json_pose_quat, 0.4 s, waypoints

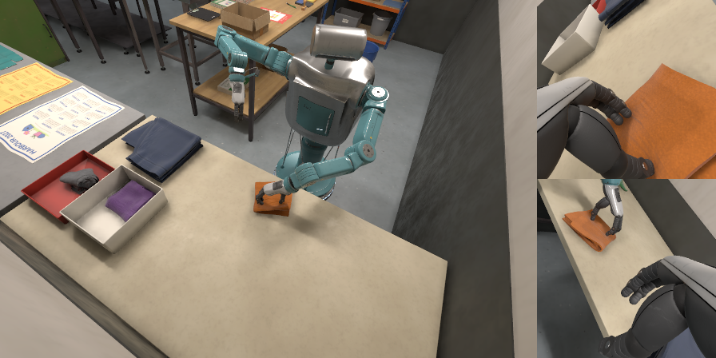R 489 -230 971, 3 2 -100, 84 54 3, 60, tips 15 9 124, 21 85 125, 4 84 125. L 704 90 829, 1 -1 -100, -54 84 -1, 61, tips 15 -9 124, 21 -85 125, 4 -85 125. Base. Camera 1210 332 1684, -55 -29 -79, -55 83 7
{"right": {"position": [0.489, -0.230, 0.971], "rotation": [0.008, 0.478, 0.878, 0.014], "gripper": 0.060, "thumb": [0.015, 0.009, 0.124], "index": [0.021, 0.085, 0.125], "middle": [0.004, 0.084, 0.125]}, "left": {"position": [0.704, 0.090, 0.829], "rotation": [0.003, -0.280, 0.960, -0.004], "gripper": 0.061, "thumb": [0.015, -0.009, 0.124], "index": [0.021, -0.085, 0.125], "middle": [0.004, -0.085, 0.125]}, "base": [0.000, 0.000, 0.000]}

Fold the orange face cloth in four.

{"right": {"thumb": [0.016, 0.009, 0.124], "middle": [0.004, 0.085, 0.125]}, "left": {"position": [0.704, 0.090, 0.824], "rotation": [0.002, -0.280, 0.960, -0.003], "middle": [0.004, -0.084, 0.125]}}
